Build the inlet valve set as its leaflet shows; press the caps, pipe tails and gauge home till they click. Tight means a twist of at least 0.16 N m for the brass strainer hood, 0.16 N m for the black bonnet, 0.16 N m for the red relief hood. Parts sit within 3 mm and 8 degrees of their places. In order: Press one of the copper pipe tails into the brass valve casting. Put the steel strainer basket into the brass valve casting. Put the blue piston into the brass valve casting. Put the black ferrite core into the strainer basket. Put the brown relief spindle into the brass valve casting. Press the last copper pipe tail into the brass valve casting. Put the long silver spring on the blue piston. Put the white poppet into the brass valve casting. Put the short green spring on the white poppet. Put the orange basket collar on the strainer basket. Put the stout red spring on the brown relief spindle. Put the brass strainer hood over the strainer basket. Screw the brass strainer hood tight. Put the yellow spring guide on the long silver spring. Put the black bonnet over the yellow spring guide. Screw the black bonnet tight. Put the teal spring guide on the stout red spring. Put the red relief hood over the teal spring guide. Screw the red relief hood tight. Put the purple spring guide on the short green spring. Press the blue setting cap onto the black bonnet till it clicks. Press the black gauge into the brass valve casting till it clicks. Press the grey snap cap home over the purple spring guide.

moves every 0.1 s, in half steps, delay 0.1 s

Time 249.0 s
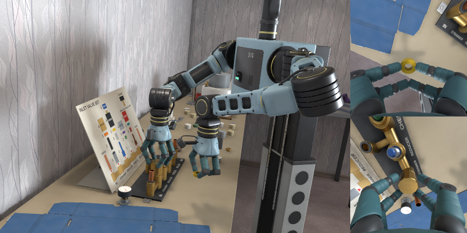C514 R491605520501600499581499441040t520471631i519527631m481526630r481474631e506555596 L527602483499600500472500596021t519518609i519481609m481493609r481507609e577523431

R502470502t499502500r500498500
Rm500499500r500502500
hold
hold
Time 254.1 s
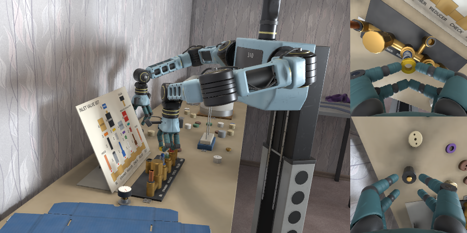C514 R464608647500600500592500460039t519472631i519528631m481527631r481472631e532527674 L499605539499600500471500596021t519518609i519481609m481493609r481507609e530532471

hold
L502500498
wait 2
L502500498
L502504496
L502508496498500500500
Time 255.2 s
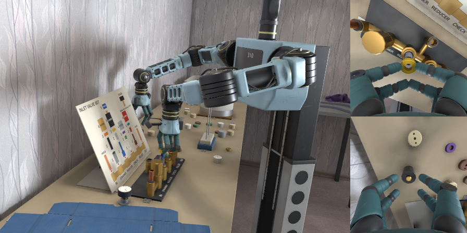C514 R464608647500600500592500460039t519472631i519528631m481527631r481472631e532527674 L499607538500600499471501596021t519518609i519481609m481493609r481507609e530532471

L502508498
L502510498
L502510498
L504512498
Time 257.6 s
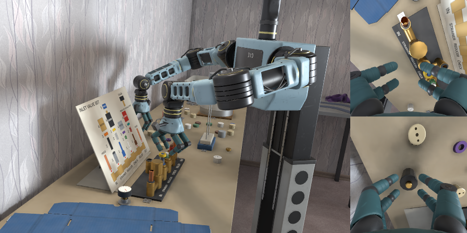C514 R464617647499600500592500461039t519472631i519528631m481527631r481472631e530530672 L501600520499600500416500555036t519526611i519474611m481474610r481526610e540530455

R504508500 L527482406500402500500
R504508498 L531482404500402500500
R502506498 L533484404500402498500e570484440
R502506498 L535484406500406498500
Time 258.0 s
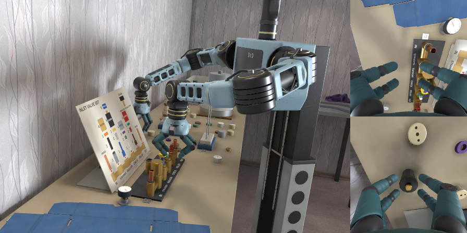C514 R464618647500600500592500461039t519472631i519528631m481527631r481472631e530531672 L505597505499600500400499505036t519526611i519474611m481474610r481526610e551528444

R502504500 L534484414500412498500
R502504500 L530488430500430500500
R502504500 L522490450500448500500
L514496470500470500500
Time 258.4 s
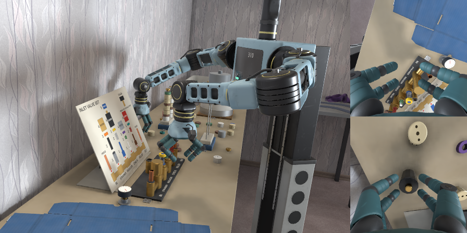C514 R464619647499600500592500461039t519472631i519528631m481527631r481472631e530531672 L510595493499600500407499464036t519526611i519474611m481474610r481526610e561526437

L508498484
hold
hold
hold
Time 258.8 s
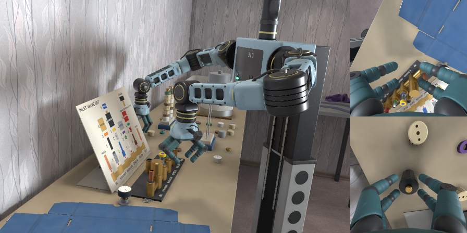C514 R464619647499600500592500461039t519472631i519528631m481527631r481472631e529531672 L511595491500600500409500458036t519526611i519474611m481474610r481526610e563526436

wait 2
Rt500511500i500489500m500490500r500511500
R504498500t500511497i500483496m500484496r500516496
Rt500503500i500496500m500497500r500503500
Rt500499500i500501500m500500501r500504500
Rt500517494i500477490m500478491r500523490
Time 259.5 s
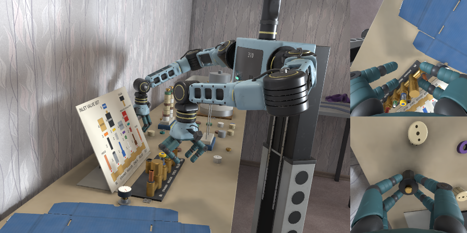C514 R464619647499600500592500461024t519479630i519520630m481520630r481480630e530531672 L511595491500600500409500458036t519526611i519474611m481474610r481526610e563526436

Rt500533483i500455469m500456470r500544470
Rt500535477i500451459m500452460r500547460
Rt499529483i500455466m500458468r500543467
Rt499525486i500458470m500461472r500539472
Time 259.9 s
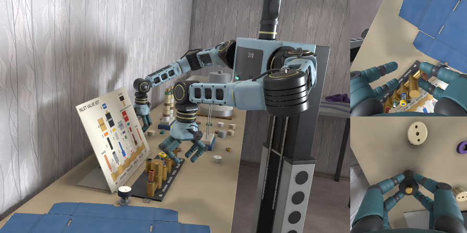C514 R464619647499600500592500461015t520486628i519517630m481515629r481485629e530531672 L511595491500600500409500458036t519526611i519474611m481474610r481526610e563526436

R502494498t498524487i500459471m500462473r500538473
R502468498
R504438496500498500500i500459472r500539473
R508398492500494500500
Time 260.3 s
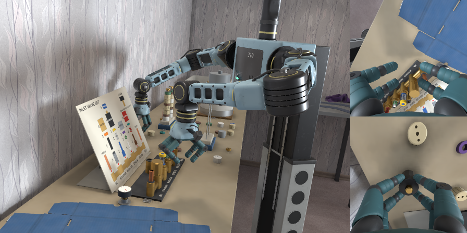C514 R464617647499600500592501461015t520485628i519517630m481515629r481485629e530530673 L511595491500600500409500458036t519526611i519474611m481474610r481526610e563526436

R516368484500486500500
R526350470500474500500t499526486i500458469m500460471r500540471
R540348456500460498500
R556360434500440498500
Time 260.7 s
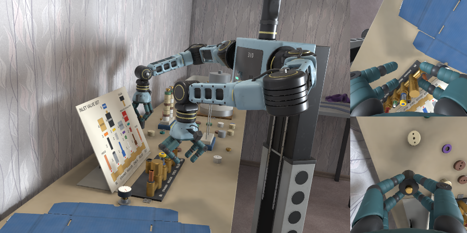C514 R467598644499600500595501468015t520485628i519517630m481515629r481485629e535521676 L511595491500600500409500458036t519526611i519474611m481474610r481526610e563526436

R570378416500422498500t498525486i500458470m500461471r500539472
R579406400500408498500t498525487i500459471m500461472r500539473
R581434390500400498500
R579462384500396498500
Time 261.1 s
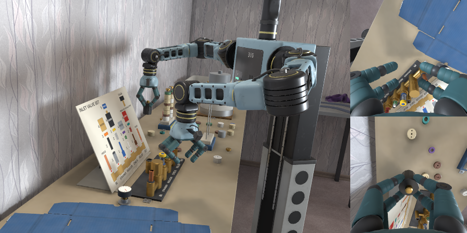C514 R477580632499600500600501508015t519485629i519517630m481515629r481485629e538517677 L511595491500600500409500458036t519526611i519474611m481474610r481526610e563526436

R573482380500394498500
R567498378500394498500t499524487m501462473r501538474
R561506376500394498500e432550466
R555510374498394500500
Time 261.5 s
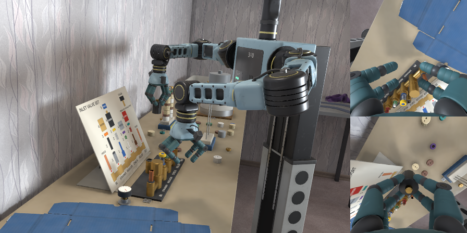C514 R487577613500600501580500561016t520485629i519517630m481515629r481485629e531523674 L511595491500600500409500458036t519526611i519474611m481474610r481526610e563526436

R551512372498394500500
R545514370498394500500
R537514370500394500500
R531512368500394500500
